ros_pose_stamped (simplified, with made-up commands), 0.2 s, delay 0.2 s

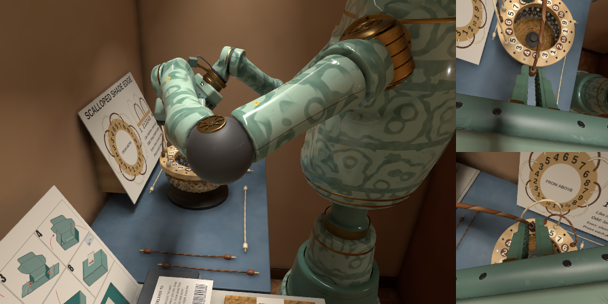R 497 11 276, 58 41 -70, 70 -69 17, 12. L 432 128 280, 14 -56 -82, -96 -27 2, 12. Base. Camera 92 882 651, 26 -85 -46, -95 -30 3
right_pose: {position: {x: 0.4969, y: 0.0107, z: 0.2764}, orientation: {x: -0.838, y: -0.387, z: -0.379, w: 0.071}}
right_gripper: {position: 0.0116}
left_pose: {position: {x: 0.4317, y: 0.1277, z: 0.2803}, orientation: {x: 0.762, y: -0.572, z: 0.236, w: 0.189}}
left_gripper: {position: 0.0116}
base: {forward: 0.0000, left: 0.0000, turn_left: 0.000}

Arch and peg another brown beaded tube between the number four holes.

right_pose: {position: {x: 0.5002, y: -0.0043, z: 0.2454}, orientation: {x: -0.866, y: -0.313, z: -0.368, w: 0.129}}
right_gripper: {position: 0.0005}
left_pose: {position: {x: 0.4535, y: 0.1114, z: 0.2303}, orientation: {x: 0.686, y: -0.626, z: 0.279, w: 0.246}}
left_gripper: {position: 0.0000}
